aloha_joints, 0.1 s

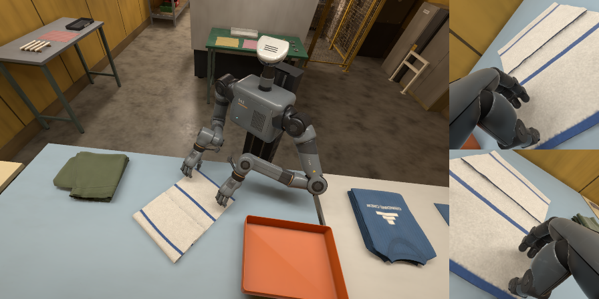R joints -7 13 -37 131 -16 -87 35, 431 -105 46, 0 0 -100, 100 1 0, 45, tips 17 16 124, 26 78 125, 6 78 125, -15 78 121. L joints 11 49 -51 137 3 -85 68, 432 118 47, 1 0 -100, -100 -1 -1, 45, tips 17 -16 124, 26 -78 125, 6 -78 125, -15 -78 121. Torso joints 631. Base. Camera 865 398 959, -55 -40 -74, -65 75 8
[0.194, 0.847, -0.891, 2.392, 0.056, -1.486, 1.187, 0.47, 0.017, -0.016, 0.124, 0.026, -0.078, 0.125, 0.006, -0.078, 0.125, -0.015, -0.078, 0.121, -0.129, 0.232, -0.653, 2.293, -0.276, -1.525, 0.602, 0.47, 0.017, 0.016, 0.124, 0.026, 0.078, 0.125, 0.006, 0.078, 0.125, -0.015, 0.078, 0.121, 0.631, 0.000, 0.000, 0.000]

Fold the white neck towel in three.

[0.186, 0.849, -0.895, 2.392, 0.047, -1.480, 1.189, 0.47, 0.017, -0.016, 0.124, 0.026, -0.078, 0.125, 0.006, -0.078, 0.125, -0.015, -0.078, 0.121, -0.137, 0.235, -0.658, 2.292, -0.281, -1.517, 0.606, 0.47, 0.017, 0.016, 0.124, 0.026, 0.078, 0.125, 0.006, 0.078, 0.125, -0.015, 0.078, 0.121, 0.631, 0.000, 0.000, 0.000]
